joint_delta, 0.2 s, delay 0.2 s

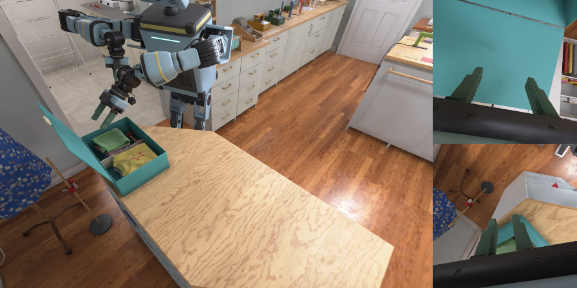R joints 123 50 -102 142 92 -86 53, 307 -199 249, 19 -8 -98, -60 78 -18, 24. L joints 118 19 -112 84 59 -41 66, 659 25 294, 74 -30 -60, 38 93 1, 70. Torso joints 503. Base. Camera 1084 698 818, -66 -28 -70, -39 92 0

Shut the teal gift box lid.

R498499499499499501500500 L462452542422284536628500 B500500500
